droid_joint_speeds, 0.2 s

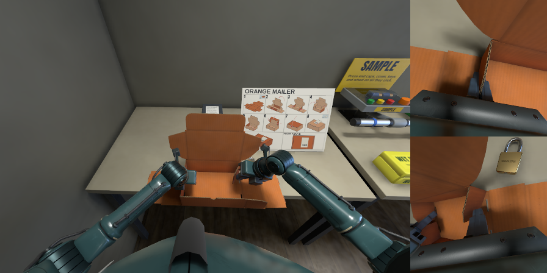R joints 15 34 -30 103 45 -68 37, 467 -170 46, 35 36 -86, -3 -92 -40, 0. L joints 25 13 -50 91 9 -76 42, 491 52 18, 47 -7 -88, -14 -99 0, 3. Torso joints 456. Base. Head -4 43. Camera 111 -6 609, 73 -5 -68, -7 -100 0

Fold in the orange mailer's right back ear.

[0.41, -0.49, -0.41, -0.22, -0.79, -0.38, 0.41, 1.00, 0.00, 0.00, 0.00, 0.00, -0.01, -0.01, 0.00, 0.97, 0.000, 0.000, 0.000, 0.00, 0.00, 0.00]
